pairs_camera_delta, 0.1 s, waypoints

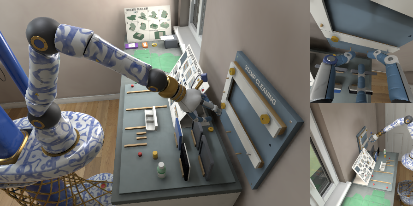R 210 35 705, 82 42 38, -12 78 -61, 34, tips 0 -25 147, 22 12 147, -21 12 147. Base. Camera 801, -4 -74 -67

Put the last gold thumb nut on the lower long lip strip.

position x=+0 y=+2 z=+12 rotation rx=-6.5 ry=-6.8 rz=-1.0 grip=+1 thumb thumb_x=+0 thumb_y=-1 thumb_z=-1 index index_x=+0 index_y=-1 index_z=+0 middle middle_x=+0 middle_y=+1 middle_z=+0 | base forward=+0 left=+0 turn_left=+0.0
